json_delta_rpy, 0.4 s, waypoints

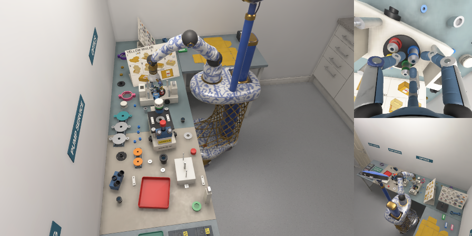R 498 9 938, 0 0 -100, 99 -10 0, 38, tips 0 -27 146, 23 13 147, -23 14 147. Base. Camera 507 1347 2093, -9 -66 -75, -99 13 0

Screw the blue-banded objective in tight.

{"arm": {"position": {"x": 0.7, "y": 0.7, "z": 0.4}, "rotation": {"roll": 0.0, "pitch": 0.1, "yaw": 51.7}, "thumb": {"thumb_x": 0.0, "thumb_y": 0.2, "thumb_z": -0.8}, "index": {"index_x": 0.1, "index_y": 0.0, "index_z": 0.0}, "middle": {"middle_x": 0.4, "middle_y": 0.0, "middle_z": -0.3}}, "base": {"forward": 0.0, "left": 0.1, "turn_left": 0.0}}
